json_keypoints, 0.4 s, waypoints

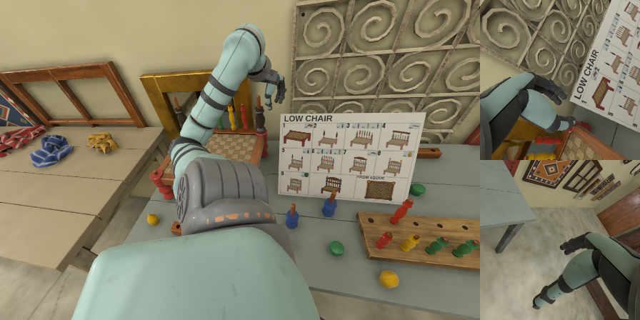R 534 -212 333, -1 0 -100, 100 0 -1, 81, tips 13 -10 103, 18 89 104, 3 90 105. L 220 603 343, -1 3 -100, -76 -65 -1, 31, tips 12 -17 104, 20 -61 105, 5 -61 106. Base. Head 81 43. Camera 76 84 641, 2 72 -69, 98 -15 -14
{"right": {"points": [535.0, -211.3, 453.3, 484.0, -211.7, 333.6, 584.6, -211.8, 333.0], "thumb": [12.6, -10.3, 103.3], "index": [17.8, 89.0, 104.3], "middle": [3.4, 89.6, 105.3]}, "left": {"points": [221.5, 599.7, 462.9, 201.1, 586.5, 342.6, 239.7, 619.8, 343.3], "thumb": [12.2, -17.2, 104.4], "index": [19.9, -60.9, 105.3], "middle": [5.2, -60.8, 105.5]}, "base": [0.0, 0.0, 0.000], "head": [1.417, 0.751]}

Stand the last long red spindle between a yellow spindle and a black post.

{"right": {"points": [535.1, -211.4, 453.2, 484.1, -211.8, 333.5, 584.7, -211.9, 332.9]}, "left": {"points": [329.7, 491.0, 473.4, 305.2, 487.4, 353.3, 354.6, 498.4, 353.5], "thumb": [12.3, -17.3, 104.4], "index": [19.9, -60.4, 105.3], "middle": [5.2, -60.6, 105.6]}}
